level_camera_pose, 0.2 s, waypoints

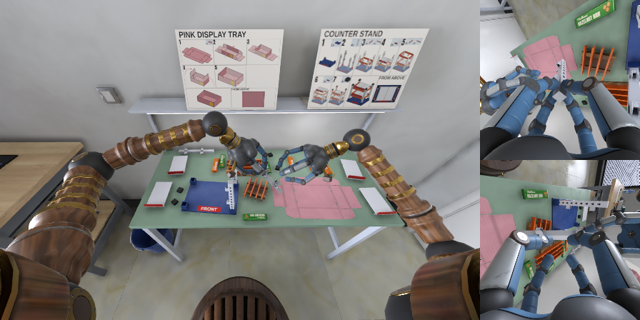R 196 541 452, -78 62 0, -44 -55 71, 46, tips 0 -33 179, 33 0 179, 0 33 179, -33 0 179. L 86 519 449, 59 81 2, -74 55 -39, 14, tips 0 17 179, 17 0 179, 0 -16 179, -17 0 179. Base. Head 0 46. Camera 764, 0 72 69, 100 0 0
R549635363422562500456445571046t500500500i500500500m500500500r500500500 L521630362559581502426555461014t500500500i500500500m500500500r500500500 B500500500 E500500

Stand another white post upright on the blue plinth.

R549632363422562500456445571047i501500500m500501500r500500499 L510628362553585502427546449000t500484491i475500485m501526484r522500486
